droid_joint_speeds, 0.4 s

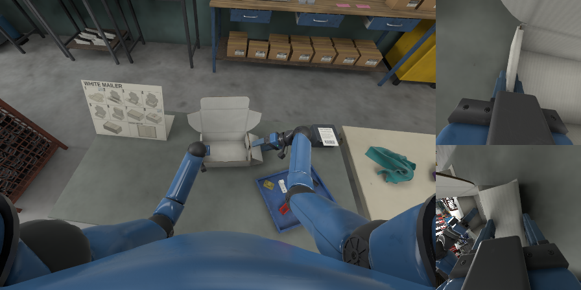R joints 18 22 65 45 -92 -16, 576 -213 60, 15 69 -70, 2 -71 -70, 63. L joints -19 7 86 -11 -65 23, 570 87 26, 50 2 -87, 4 -100 0, 13. Torso joints 729. Base. Head 0 58. Camera 97 0 841, 53 0 -85, 0 -100 0

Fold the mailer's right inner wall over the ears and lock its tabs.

[-0.24, -0.18, 0.47, -0.13, 0.04, 0.35, 0.43, 0.00, 0.00, 0.00, 0.00, 0.00, 0.00, 0.96, 0.000, 0.000, 0.000, 0.000, 0.00, 0.00]
